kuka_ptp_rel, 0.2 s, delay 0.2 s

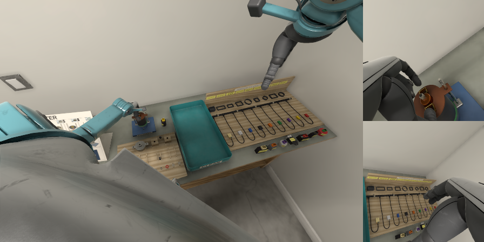R joints 90 5 -63 94 51 -112 73, 458 22 577, 0 0 -100, 100 0 0, 96, tips 15 -12 123, 21 106 124, 4 106 125. L joints -4 39 3 77 17 -45 53, 393 551 128, 12 -9 -99, -66 -75 -1, 30, tips 16 -16 107, 16 -78 108, 6 -43 67. Torso joints 592. Base. Camera 76 41 781, 51 33 -79, 55 -84 0

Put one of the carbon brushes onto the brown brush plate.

R: PTP_REL {A1 0.00, A2 -0.01, A3 -0.01, A4 -0.05, A5 -0.01, A6 0.03, A7 -0.03}
L: PTP_REL {A1 -0.73, A2 0.76, A3 0.80, A4 2.13, A5 0.66, A6 -1.71, A7 0.15}
L: GRIP(30.1)
L: SET_middle({middle_x 0.0, middle_y -0.1, middle_z 1.3})
